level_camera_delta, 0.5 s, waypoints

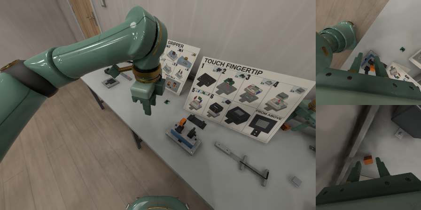R 659 459 282, -1 100 0, 0 0 -100, 43. L -25 276 238, 1 100 1, 32 -1 95, 35. Base. Head 0 48. Camera 504, 0 75 67, 100 0 0

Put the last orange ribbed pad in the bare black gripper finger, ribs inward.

R500522500500501500500 L500500500500500500500 B500500500 E500500
